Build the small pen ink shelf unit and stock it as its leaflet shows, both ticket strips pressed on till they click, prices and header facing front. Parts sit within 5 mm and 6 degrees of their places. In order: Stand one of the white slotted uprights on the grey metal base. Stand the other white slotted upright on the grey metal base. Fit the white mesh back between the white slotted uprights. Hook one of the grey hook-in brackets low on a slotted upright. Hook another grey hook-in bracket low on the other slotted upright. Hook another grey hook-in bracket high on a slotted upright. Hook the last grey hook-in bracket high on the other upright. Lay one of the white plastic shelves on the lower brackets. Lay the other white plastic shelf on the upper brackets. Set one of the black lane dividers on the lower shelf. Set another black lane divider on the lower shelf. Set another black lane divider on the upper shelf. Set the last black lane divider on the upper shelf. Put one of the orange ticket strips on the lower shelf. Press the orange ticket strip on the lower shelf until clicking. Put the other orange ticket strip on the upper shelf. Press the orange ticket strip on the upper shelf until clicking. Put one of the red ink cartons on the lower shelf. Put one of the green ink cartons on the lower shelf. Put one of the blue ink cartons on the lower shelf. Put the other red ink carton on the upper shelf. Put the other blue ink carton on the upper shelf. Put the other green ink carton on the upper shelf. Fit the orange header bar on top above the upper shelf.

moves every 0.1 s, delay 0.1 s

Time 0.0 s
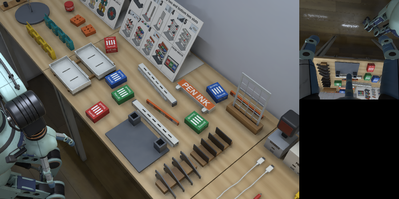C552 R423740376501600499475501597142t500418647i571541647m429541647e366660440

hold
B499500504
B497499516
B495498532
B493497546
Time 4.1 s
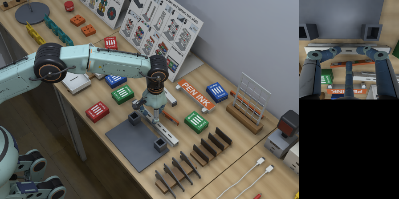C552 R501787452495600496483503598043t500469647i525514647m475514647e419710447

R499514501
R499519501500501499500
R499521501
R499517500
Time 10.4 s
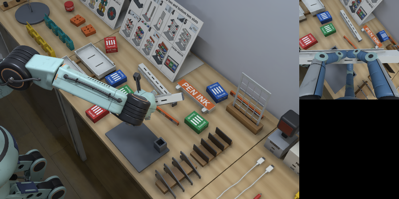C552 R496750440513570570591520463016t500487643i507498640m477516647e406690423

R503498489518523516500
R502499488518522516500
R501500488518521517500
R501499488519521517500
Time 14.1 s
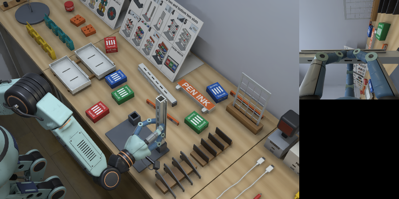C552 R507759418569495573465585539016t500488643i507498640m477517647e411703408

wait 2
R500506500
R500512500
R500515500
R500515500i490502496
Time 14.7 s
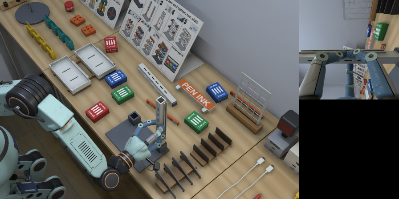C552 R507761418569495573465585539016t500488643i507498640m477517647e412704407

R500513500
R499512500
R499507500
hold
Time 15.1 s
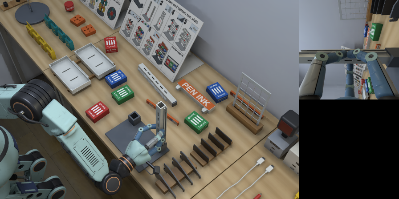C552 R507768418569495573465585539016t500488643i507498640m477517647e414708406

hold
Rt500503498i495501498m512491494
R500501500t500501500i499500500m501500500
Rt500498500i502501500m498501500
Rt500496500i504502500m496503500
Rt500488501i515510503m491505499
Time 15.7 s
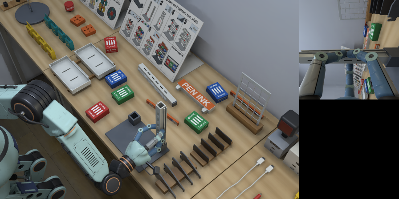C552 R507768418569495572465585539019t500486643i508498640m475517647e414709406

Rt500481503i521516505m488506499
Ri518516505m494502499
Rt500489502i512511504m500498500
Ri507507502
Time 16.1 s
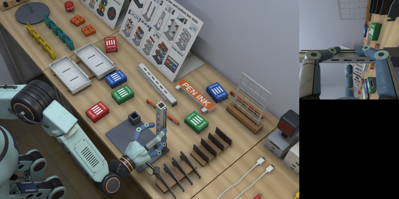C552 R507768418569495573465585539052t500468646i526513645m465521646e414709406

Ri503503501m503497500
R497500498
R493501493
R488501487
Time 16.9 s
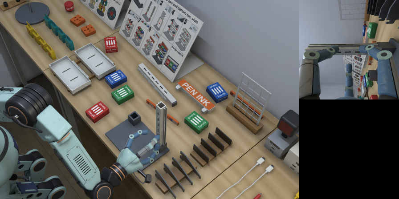C552 R500769411569495572465585539055t500465646i531517646m469518647e412708402

hold
R499500500
hold
hold
R501497500
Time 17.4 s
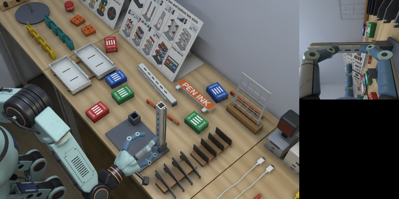C552 R499769409569495573465585539056t500465646i531518646m469518647e411707401

R501491500e500492499
R501483500e501483499
R501476501e500476499
R501473501500500500500e499474500
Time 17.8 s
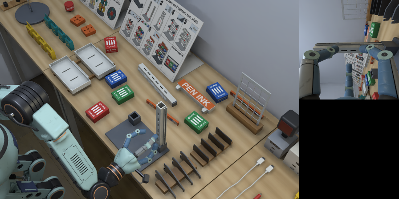C552 R499763409569495573465585539056t500465646i531518646m469518647e411703401

R500476500e500477499
R500480500e501479498
R500483501e502481497
R500486500e503482495
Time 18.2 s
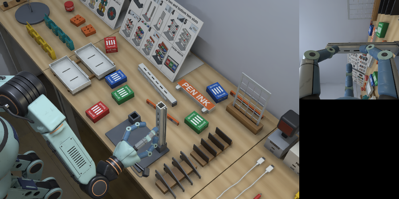C552 R499754410569495572465585539056t500465646i531518646m469518647e411693400

R499495499e504489494
R499501499
hold
hold
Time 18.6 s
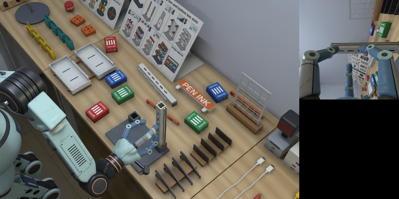C552 R499751410569495573465585539056t500465646i531518646m469518647e412687398

hold
R497498506497498497500
R493498511493495494500
R487497517489492491500
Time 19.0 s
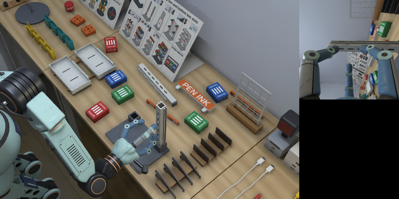C552 R498751410568495573466586537056t500465646i531518646m469518647e412687399

R483495523486489487500
R481494530484486483500
R480494534482483480500
R482494535482481479500
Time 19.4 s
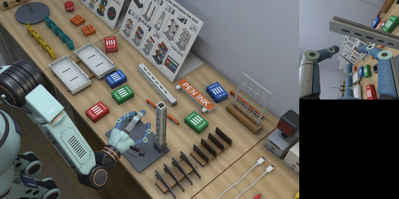C552 R491749420555499583480597514056t500465646i531518646m469518647e411684402

R483495536482480479500
R486496535483480479500
R489497534484479479500
R491498532485478479500
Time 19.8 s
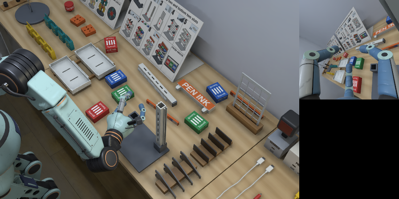C552 R482748436531510595513598486056t500465646i531518646m469518647e411680408

R493500531485478479500
R496501531485478479500
R498501530486478479500
R499502528487478479500
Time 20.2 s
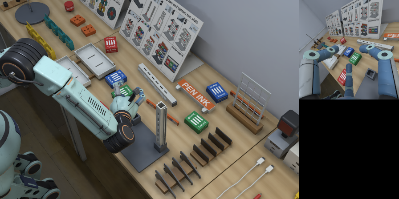C552 R478748452501529596554580475056t500465646i531518646m469518646e413678417

R500504526487478479500
R501505525488477479500
R503506524489477478500
R504508522490477478500
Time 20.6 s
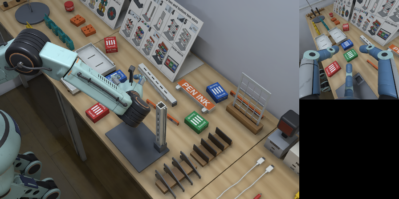C552 R478751463482549586583554487056t500465646i531518646m469518647e415677426

R503509521490476479500
R504511519491476480500
R506512518492475479500
R507514517493474480500
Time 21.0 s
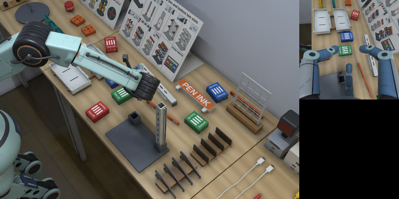C552 R479755471473565571596527511056t500465646i531518646m469518647e417679435

R508514516493474481500
R510515516493474481500
R511516516493473482500
R513517516493472483500
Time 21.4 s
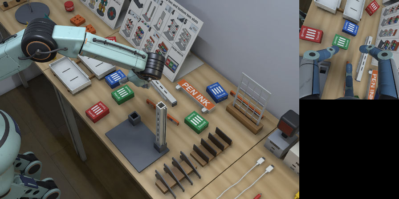C552 R483763478470582549585499552056t500465646i531518646m469518647e419683444

R515517517493472483500
R517517518492472484500
R518517520492472484500
R520517522492473484500
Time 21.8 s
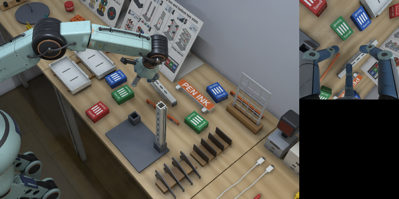C552 R490770485476593527553489584056t500465646i531518646m469518647e422690453

R521516523491473484500
R520517524491474486500
R519518523492476487500
R515519519493481489500
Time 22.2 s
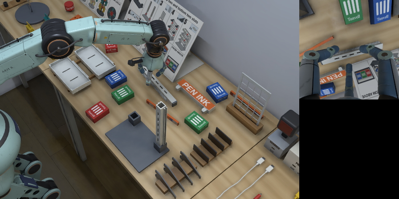C552 R499778495490599508512494599056t500465646i531518646m469518647e423700464

R511518515495487492500
R507516509497492495500
R503514505
R501507501500499499500
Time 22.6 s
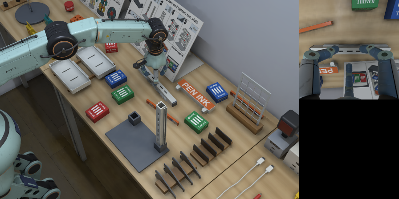C552 R503786501500600500493500600056t500465646i531518646m469518646e424708470

hold
hold
hold
R501507500500501499500
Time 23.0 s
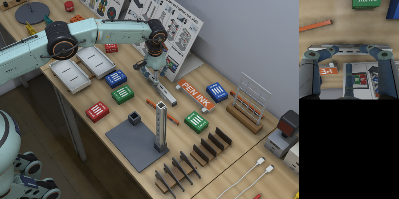C552 R504787501500600500493500600056t500465646i531518646m469518646e424708471

R502515500
R502520500500501500500
R501522500
R501519500
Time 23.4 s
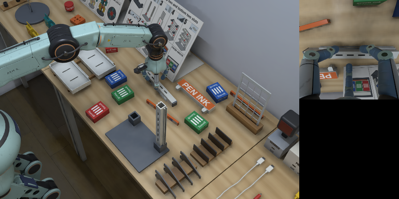C552 R504794501501600500494500600056t500465646i531518646m469518647e424711471

R500513501
R500507500
R500502500
hold
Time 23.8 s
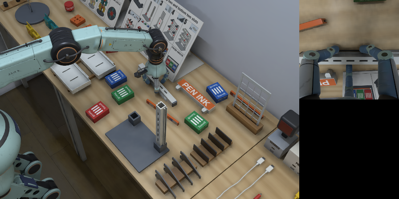C552 R504799501501600500494500600056t500465646i531518646m469518646e425715471

Rt500504500i496498500m504498500
hold
Rt500504500i496498500m504498500
Rt500504500i496498500m504498500
Rt500504500i496498500m499500500
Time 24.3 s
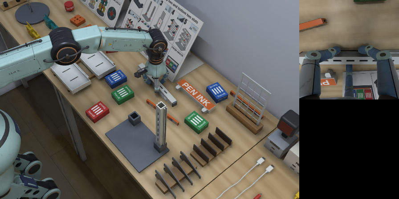C552 R504798501501600500494500600049t500468646i529517646m471517647e425715471

Rt500504500i496498500m499500500
Rt500504500i496498500
Rt500504500i496498500
Rt500504500i496498500
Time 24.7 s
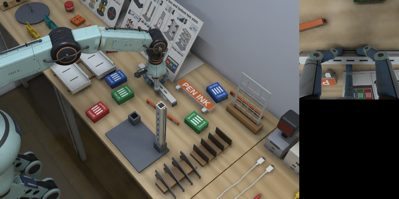C552 R504798501501600500494500600043t500473646i524514646m471517647e425715471

Rt500504500i496497500
Rt500504500i495497500
Rt500505500
Rt500505500i495498500
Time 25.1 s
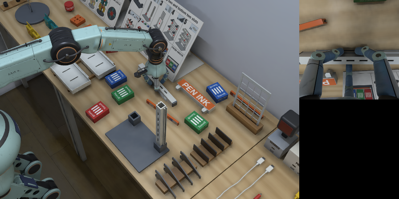C552 R504798501501600500494500600039t500476646i522512647m471517647e425715471

Rt500505500i494498500
Rt500505500i494498500
Rt500505500i494497500
Rt500506500i494497499
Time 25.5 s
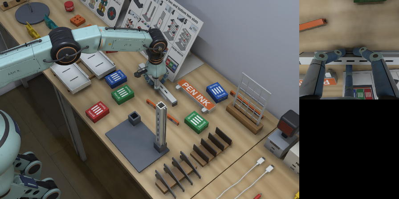C552 R504798501501600500494500600032t500482647i517509647m470517647e425715471

Rt500506500i493497499
Rt500506499i493497499
Rt500507499i494498499m501500500
Rt500507499i493498499
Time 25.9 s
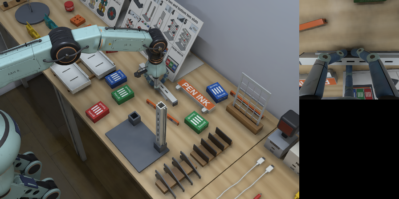C552 R504798501501600500494500600026t500486648i513506647m469518647e425715471

Rt500507499i493498499m501500500
Rt500507499i498500499
Rt500507496i491496495m510494498
R500503500500500500500t500512492i484492489m518489494
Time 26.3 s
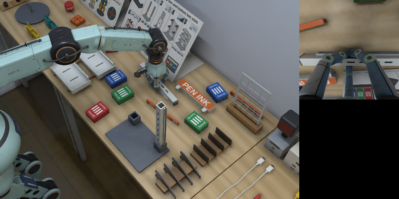C552 R504798501501600500494500600021t500491648i509504648m468519647e425714471

Rt500517488i478489484m525485490
hold
Rt500516490i480491486
hold
hold
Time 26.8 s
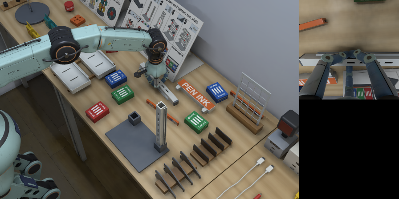C552 R504798501502600501494500600017t500493646i507501645m469519647e425714471

R500495501
R500487501
R500479500m524485490
R500474499
R500478500
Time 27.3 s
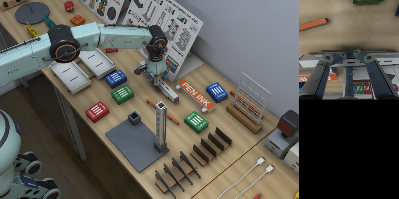C552 R504793501501600500494500600017t500493646i507502645m469519647e424711471

R500484500
R500492500
hold
hold
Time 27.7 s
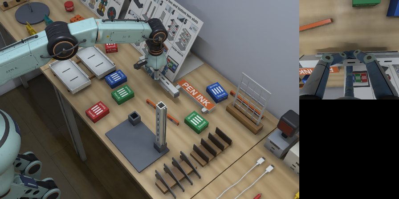C552 R504786501501600500494500600017t500493646i507502645m469519647e424708471

R500499500
R500499499501500500500
R499497495506500501500
R498494490511501503500
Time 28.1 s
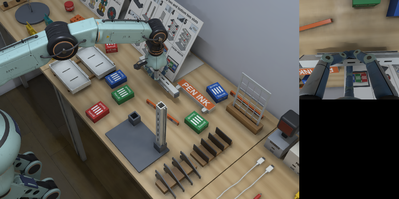C552 R504786501501600502494498600017t500493646i507502645m469519647e424708471

R496489483518502504500
R494484478525503504500
R491477477529506502500
R489472477531509501500
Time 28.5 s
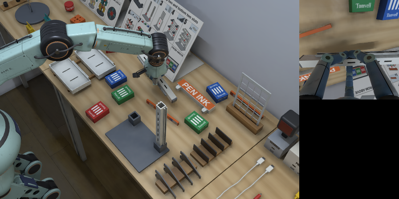C552 R502781494496595532499468595017t500493646i506502645m469519647e424698460

R487469478531512501500
R486468478531514501500
R485467476530517501500
R484470475528519503500
